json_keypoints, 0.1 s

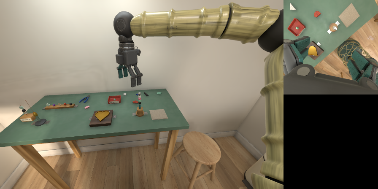R 629 -21 246, 0 -1 -100, -88 -47 0, 112. Camera 139 -13 469, 84 -12 -53, -14 -99 0
{"arm": {"points": [628.2, -20.4, 366.2, 686.9, 9.6, 246.2, 570.5, -52.2, 246.2]}}

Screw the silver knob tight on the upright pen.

{"done": true}
